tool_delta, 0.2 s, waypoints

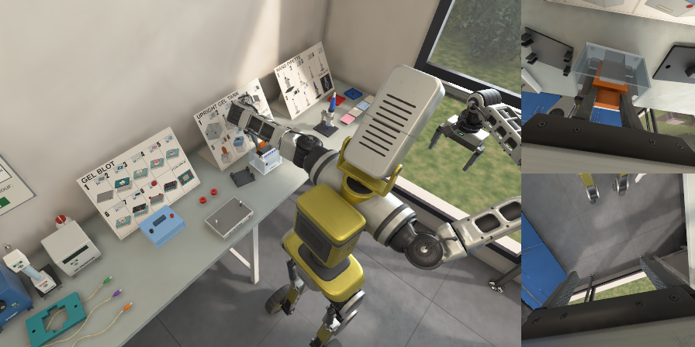R 602 728 713, 0 100 0, -60 0 80, 110. L 2 1048 1113, 34 86 -37, 74 -1 67, 39. Base. Camera 1163, 0 75 66, 100 0 0

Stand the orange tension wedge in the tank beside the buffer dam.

R500500500 L504501505500500500490 B500500500
